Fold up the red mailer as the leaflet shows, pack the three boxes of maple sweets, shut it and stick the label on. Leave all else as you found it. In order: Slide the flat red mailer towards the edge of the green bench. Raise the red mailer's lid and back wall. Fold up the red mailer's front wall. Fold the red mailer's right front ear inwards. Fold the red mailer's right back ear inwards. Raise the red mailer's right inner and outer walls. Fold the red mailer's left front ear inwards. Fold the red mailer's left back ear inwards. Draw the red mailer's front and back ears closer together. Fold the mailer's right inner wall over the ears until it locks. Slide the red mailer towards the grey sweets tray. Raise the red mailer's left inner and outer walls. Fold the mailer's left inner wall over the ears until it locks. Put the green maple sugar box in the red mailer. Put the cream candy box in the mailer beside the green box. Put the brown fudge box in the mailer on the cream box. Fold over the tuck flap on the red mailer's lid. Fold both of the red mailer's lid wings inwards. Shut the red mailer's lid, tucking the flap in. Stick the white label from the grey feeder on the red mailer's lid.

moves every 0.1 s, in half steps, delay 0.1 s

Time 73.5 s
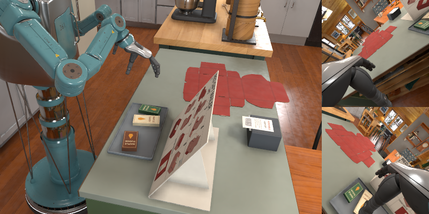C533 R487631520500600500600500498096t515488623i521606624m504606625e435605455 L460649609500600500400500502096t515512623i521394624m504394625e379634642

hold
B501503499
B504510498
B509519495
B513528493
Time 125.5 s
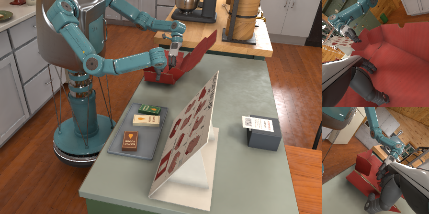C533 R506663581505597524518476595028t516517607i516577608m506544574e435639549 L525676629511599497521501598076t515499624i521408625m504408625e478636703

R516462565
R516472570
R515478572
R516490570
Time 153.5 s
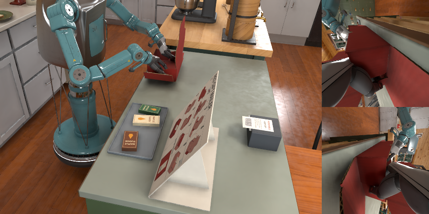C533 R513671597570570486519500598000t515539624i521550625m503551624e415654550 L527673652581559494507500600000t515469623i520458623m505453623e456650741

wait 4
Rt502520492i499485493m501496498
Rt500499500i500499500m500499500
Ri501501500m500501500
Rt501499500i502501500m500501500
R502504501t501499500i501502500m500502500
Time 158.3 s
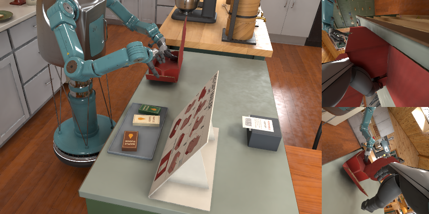C533 R504646557546586524517465592076t515501624i521592625m504592625e418638535 L527673653582557494507500600000t516468622i521457623m505454623e456651741

R500588448500498500500
R501584461502498501500
R505572498506498501500
R508554536512500498500
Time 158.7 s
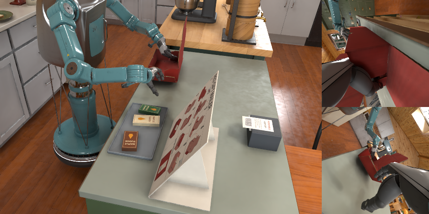C533 R504663548546585526515464592076t515501624i521592625m504592625e417640537 L527673653582557494507500600000t516468622i521457623m505454623e456651741

R511522557521500496500 L503510503
R509490560528500495500
R510474559532500496500
R511470557536500496500
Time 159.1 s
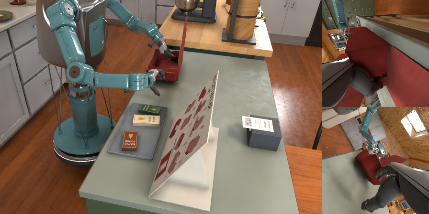C533 R506666560548578540514448585076t515501624i521592625m504592625e418646542 L527673652582557494507500600000t516468622i521457623m505454623e456651741

R512476559542500494500
R511484561544500493500 Lt506468485
R511494561542500494500
R514500560537500494500
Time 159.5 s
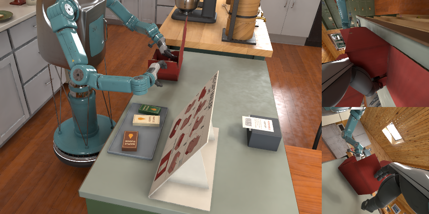C533 R509661573551560561511425565075t515501624i521592625m504592625e419652550 L528673653582557494507500600000t516468623i521457623m505455623e456651741

R514502560528500497500
R514502560516500498500
R512494559503500499500
R511486561488500502500
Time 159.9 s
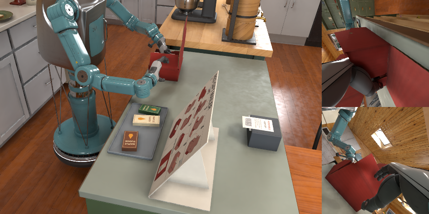C533 R511660586553548570508415551076t515501624i521592625m504592625e421657560 L527673653582557494507500600000t516469623i521457623m505455623e456651741

R510482563472500503500e493500495
R511486561458500506500
R509498556449500509500
R508508547449500509500
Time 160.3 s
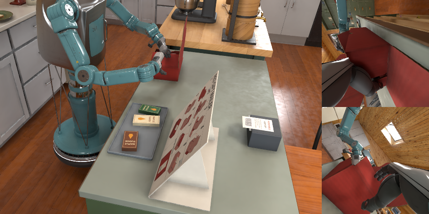C533 R513658599551564557511429569076t515501624i521592625m504592625e421657560 L527673653582557494507500600000t516469623i521457623m505455623e456651741

R504508526468500504500
R503504508488500502500i501501501
hold
hold
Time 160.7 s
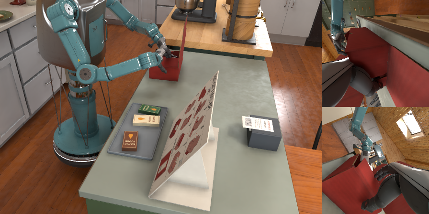C533 R514659603549576544513444582076t515501624i521593626m504592625e423654557 L527673653582557494507500600000t516469623i521457623m505455623e456651741

Ri501499500
R503504503496500500500t500506500i500497499m500494500
R505506504487500499500t500512500i500491499m500489500 L503512503501500494500
R505508504483500499500t500512500i500489500m500488500
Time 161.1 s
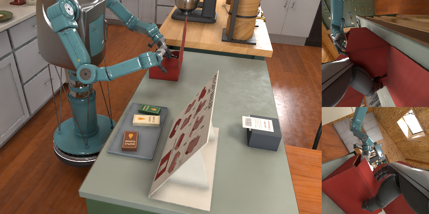C533 R514659603548577542513446583071t516504624i521592625m504589625e423654557 L528673653582557494507500600000t516469623i521457623m505455623e456651741

R504508502480500500500t500499500i500487500m500488500
R502508501481500503500i500487500m500495500
R503510499481500503500t499500500i500498500m500500499
R501510498481500503500t500511500i500498500m500499499
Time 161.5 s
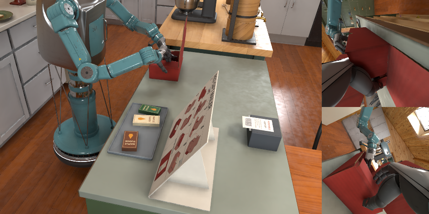C533 R514661603548583530514459590058t515506624i521580625m504577625e425652555 L528673653582557495506500600000t516469623i521457623m505455623e456651741

R501508498481500503500t500510500
R508514497477500503500
R522522494473500502500t500505500i500495500m500497501
R525526493474502500500t500504499i500494499m500497500
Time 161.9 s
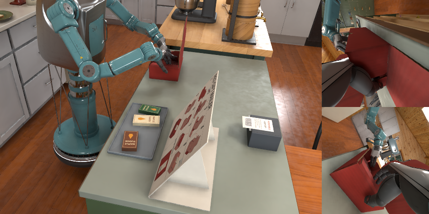C533 R515663602546587518514472595049t515515624i521582625m504576625e427650554 L528673653582557495506500600000t516469623i521457623m505455623e456651741

R515526496478502501500t500505499i500495500m500496500
R505524498481500503500t500505500i500495500m500496500
R503524499484500502500t500505500
R502524501486500503500t500504500i500496500m500497500
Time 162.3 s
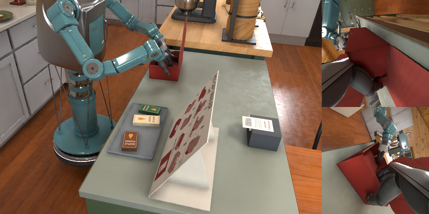C533 R518668600545589505515487598039t515520624i521576625m504572625e431648555 L528673653582557495506500600000t516469623i521457623m505455623e456651741

R500522500486500503500t500504500i500496500m500496500
R501518498486500503500t500504500i500496500
R501516498488500502500i500496500m500496500
R503512499493500501500t500501500
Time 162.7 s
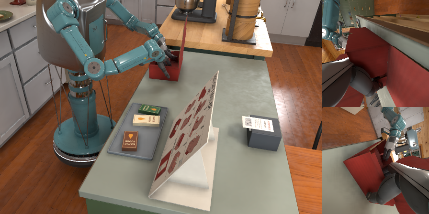C533 R518673600544590496515498599031t515524624i521572625m504569625e432647555 L528673653582557495506500600000t516469623i521457623m505455623e456651741

R502508501t500501500m500496500
Rt500501500i500498500
Rm500497500
hold
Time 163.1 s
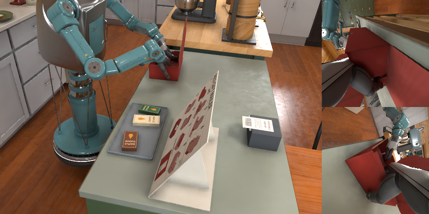C533 R518674600543590494515500599027t515525624i521569625m504566625e432647555 L528673653582557495506500600000t516469623i521457623m505455623e456651741

hold
R501502498499500497500t500502500
R500502496t500507498i500496499m500496499
R500502496499500497500t501514497i500491498m500494498
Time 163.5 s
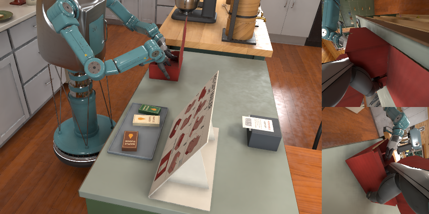C533 R518674600545589493515500599025t515527624i521568625m504565625e431647555 L528673653582557495507500600000t516469623i521457623m505455623e456651741

R502502496t501513497
R502500496t501513497i500491498m500492498
R502500496t501514496i500491497m500491497
R502500496t502514495i500490497
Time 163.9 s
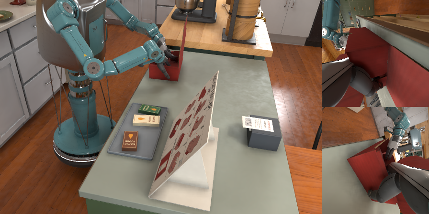C533 R517674599545589493515500599017t515531623i521564624m504563625e431648555 L528673653582557495507500600000t516469623i521457623m505455623e456651741

R500502496t502515495i500490497m501491497
R500502496t502515495i500490497m501491496
R500502496t502516495i499489497m501490496
R502502494t502517495i499488497m500489496
